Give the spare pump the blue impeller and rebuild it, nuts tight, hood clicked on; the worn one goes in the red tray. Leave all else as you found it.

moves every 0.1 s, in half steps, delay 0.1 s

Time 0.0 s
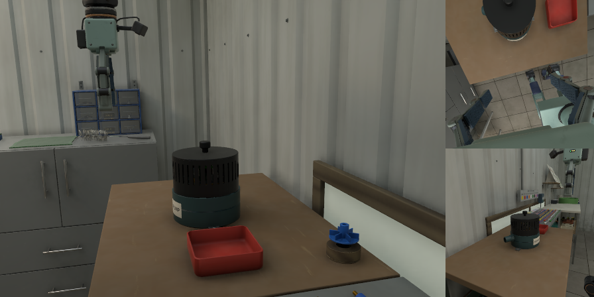C510 R435516457500600500523500403138e375434394

hold
R513502501500490500500
R533506503500472500500
R554510506500454500500
R570512510500442500500
R578514509500434500500
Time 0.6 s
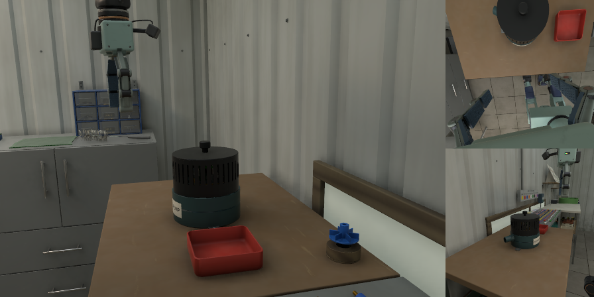C510 R446518458500600500551500414138e382435398

R580514508500432500460
R578514509501432499460
R578514509501434499460
R577514508501434499460
R578514509501432499460
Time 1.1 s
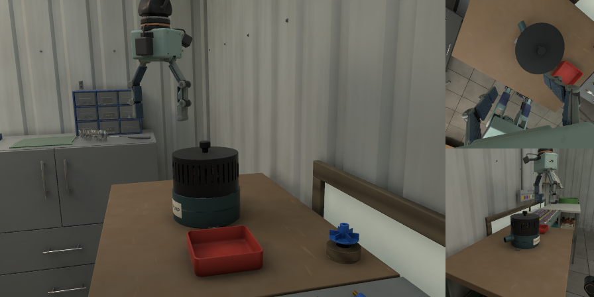C510 R467522460499600500592501461101e399441406

R578514509500432497460
R578514509500432497464
R570512507501440499500
R557510506501452499500
R536506506501470499500
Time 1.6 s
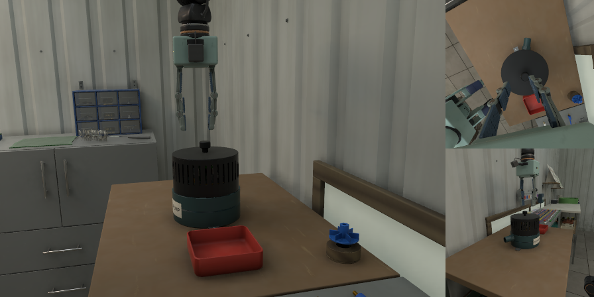C510 R487525462499600500598501518050e415450411

R513502504501486499500
R503500500
hold
hold
R497510500
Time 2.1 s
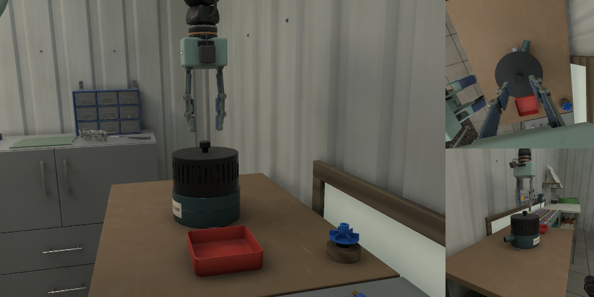C510 R489526462500600500597500524050e417451411

R496524502
R497534500
R499536499
R500532500
R500528500
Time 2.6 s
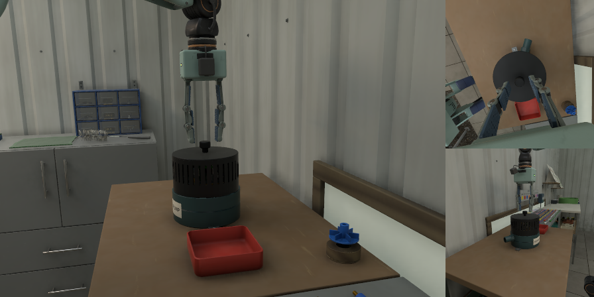C510 R488534462500600500597500524050e417451411

R500522500
R499516499
R500508500
hold
R500502500500500500460
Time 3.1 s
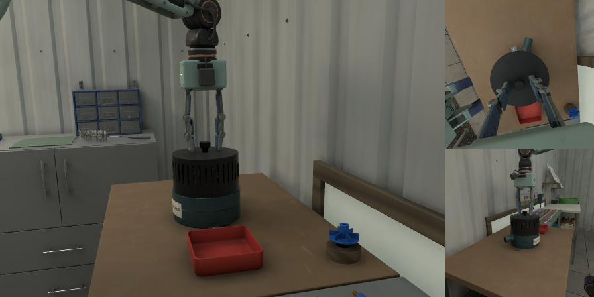C510 R488537462500600500597500524050e417451412

R500500500500500500460
R500500500499500501460
R500500500500500500460
R500500500500500500470
R500500500
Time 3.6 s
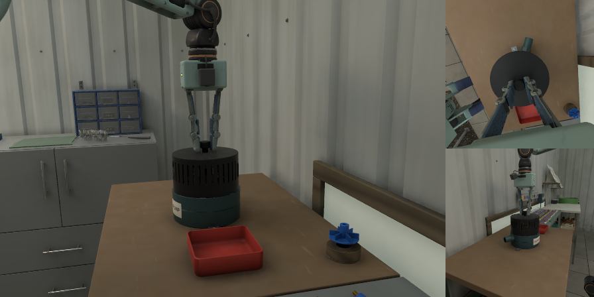C510 R488537462500600500597500524025e418451412

hold
hold
R500494500
R500488500
R500480500
R500470500
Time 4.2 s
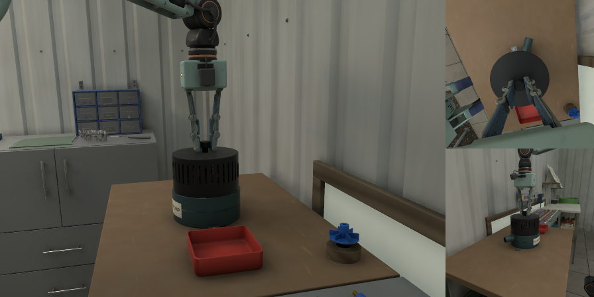C510 R488537462500600500597500524024e417451411

R500462500
R499470499
R500492500
hold
R499498501
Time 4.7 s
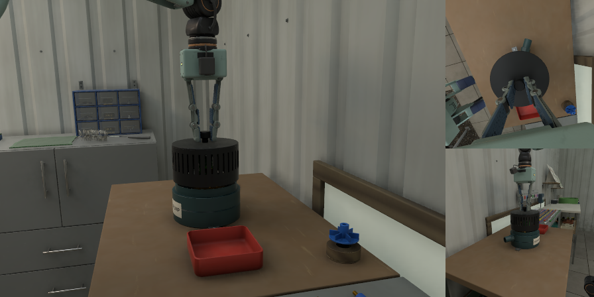C510 R488531462500600500597500524024e417451411

hold
R500496500
R501478499
R500456500
R497436500
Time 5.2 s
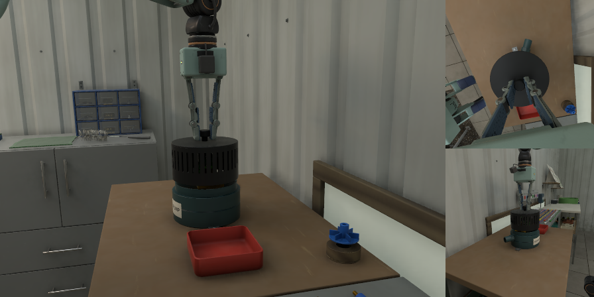C510 R488528462500600500597500523024e417451411

R496430504
R485438519
R472456537
R457476558
R447492573
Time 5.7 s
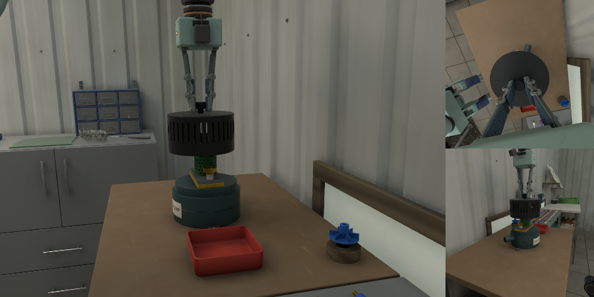C510 R484513468500600500597500523024e414450415

R438506582
R436516585
R437522583
R438526582
R438530582
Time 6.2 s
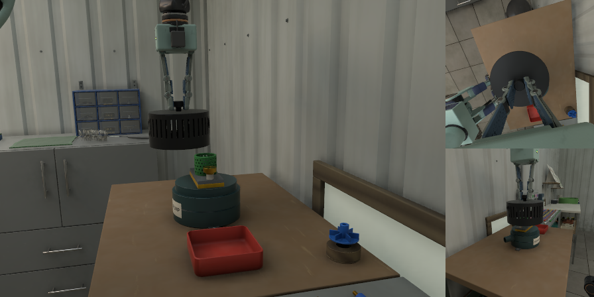C510 R467517490500600500597500523024e411452424

R440536580
R445544575
R451552569
R456562560
R463570550
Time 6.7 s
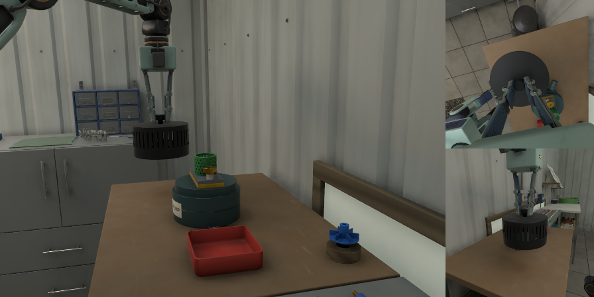C510 R453529511500600500597500523024e409458436

R472574537
R481574526
R488566516
R493552507
R497538503
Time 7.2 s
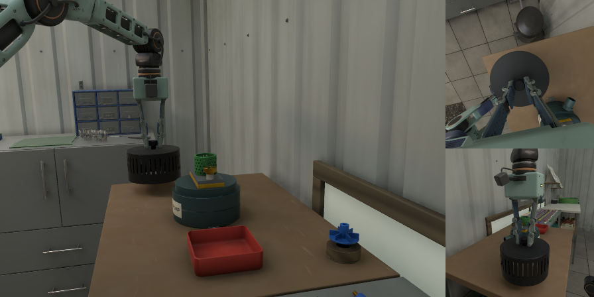C510 R447548519500600500597500524024e409463441

R500528500
R500520500
R500512500
R500506500
hold
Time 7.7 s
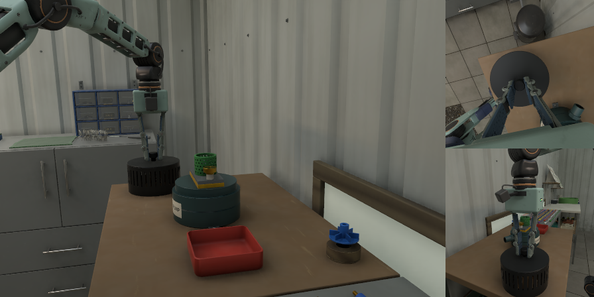C510 R447555519500600500597500523024e410464442

hold
R500502500500500500525
hold
hold
hold
hold
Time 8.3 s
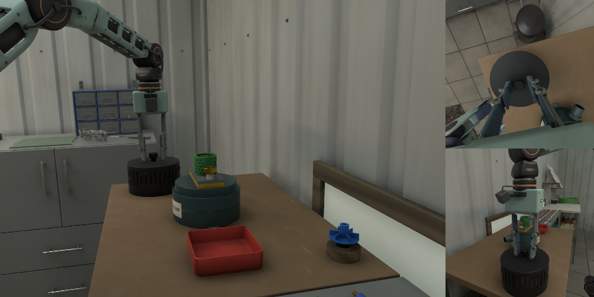C510 R447555519500600500597500523050e410464442

hold
R500488500
R500468500
R503450494500502500500
R508440485500506500500
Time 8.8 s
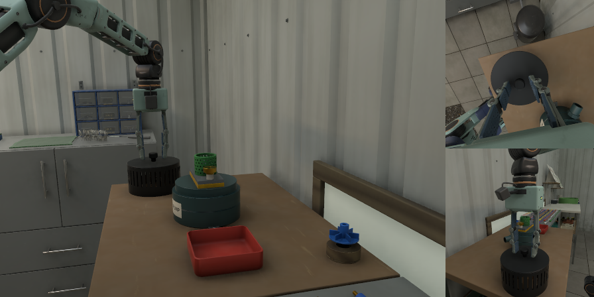C510 R447551519500600500597500523049e409463441

R523444466500512500500
R539458443500516500500
R550474421499518501500
R556484415499518501500
R556492415500518500493
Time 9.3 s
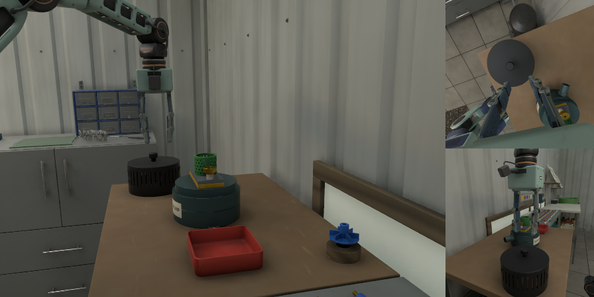C510 R455539505500600501599500511049e410455430

R557494414499518499500
R554492414499518501500
R556492415499520501500
R557494414499520499500
R556494415499518499500
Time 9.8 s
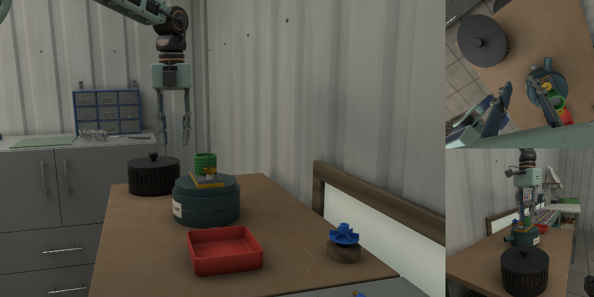C510 R471537482500600500600500493042e411450418

R554494417500518500500
R556492415500520500500
R556494415499518499500
R553496418497518500500
R544504432499516501500
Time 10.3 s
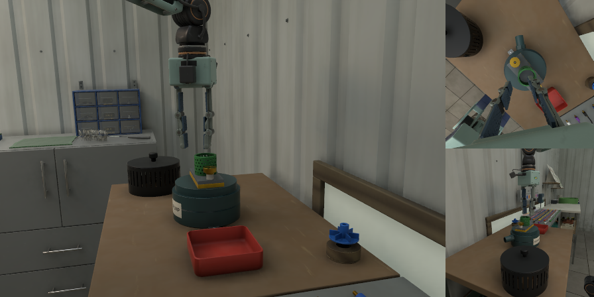C510 R485535459500600500597500476042e414448410

R531514455500512500500
R516516477
R505510491
hold
hold
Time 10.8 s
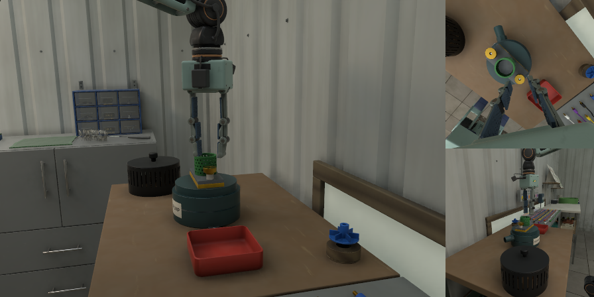C510 R491538450500600500595500469042e416449408

hold
R499514501500502500500
R499528501500504500500
R500532500500504500500
R500526500
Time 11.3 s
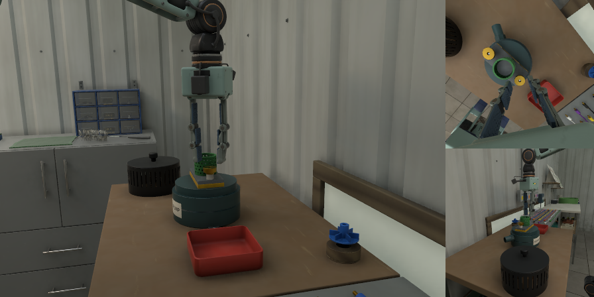C510 R491543450500600500594500467042e416450409

R500522500500502500500
R500516500
R500510500
hold
hold
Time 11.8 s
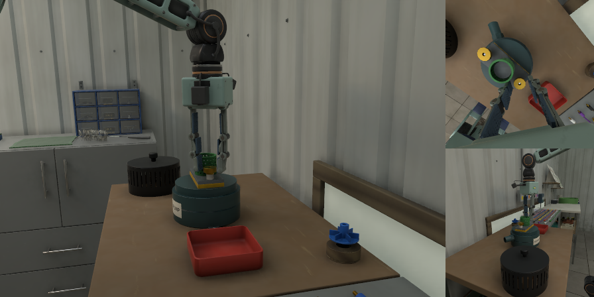C510 R491546450500600500594500466042e417450409

R500500500500500500460
R500500500500500500460
R500500500500500500460
hold
hold
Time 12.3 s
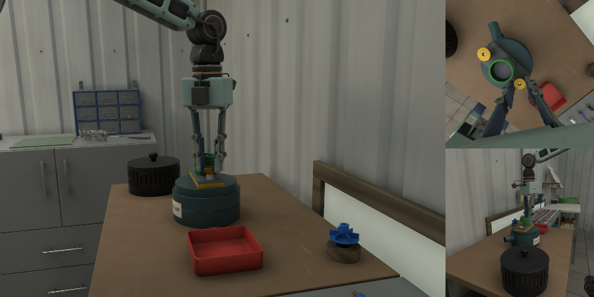C510 R491546450500600500594500466028e417450409

hold
R500498500500494500500
R500498500500468500500
R500498500500442500500
R500500500500428500500
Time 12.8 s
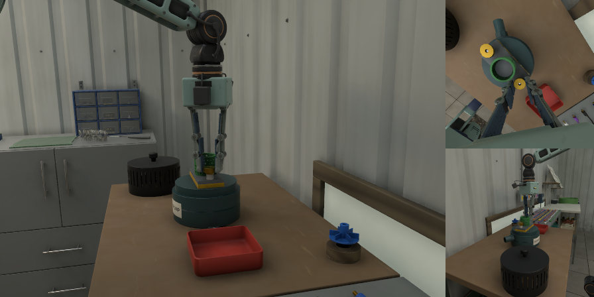C510 R491546450500600500599500488027e418450408

R500500500500426500500
R500500500500424500500
R500500500500430500500
R500500500500458500500
hold
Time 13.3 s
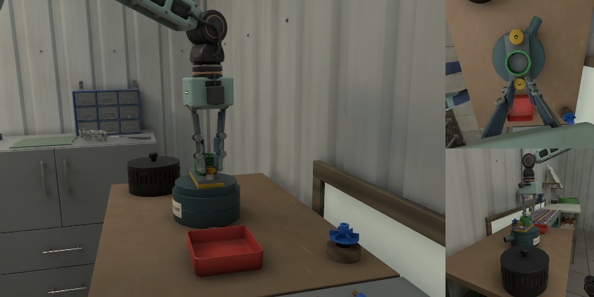C510 R491546450500600500589500546027e420451405

R500500500500498500500
hold
R500500500500500500510
R500500500500500500507
hold
hold
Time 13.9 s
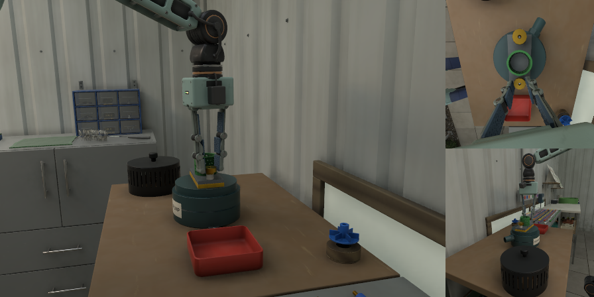C510 R491546450500600500588500547034e420451405

R500500497500502500500
R508498480500516500500e496498502
R514498464500530500500
R499500469500536500500
R478500488500534500500
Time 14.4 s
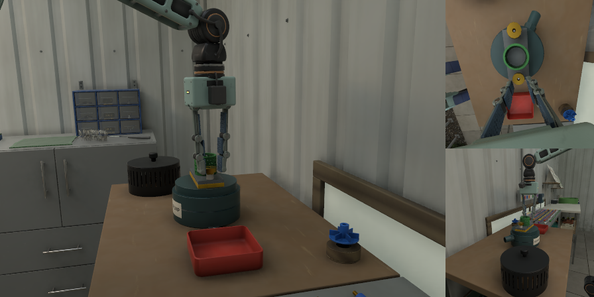C510 R492546445500600500594500533034e418450404

R473498532500520500500
R480498566
R496500567
R518500528
R531500472501500501500
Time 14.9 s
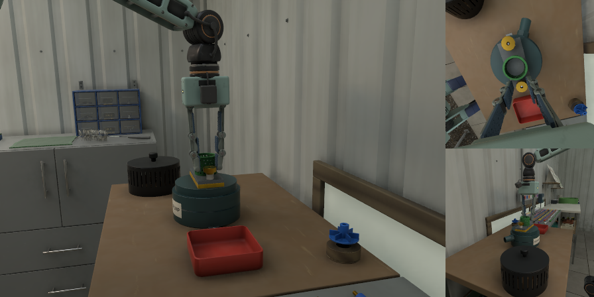C510 R490546454500600499598500521034e419452409

R524502435
R506500440
R480500474
R467500530
R477498563
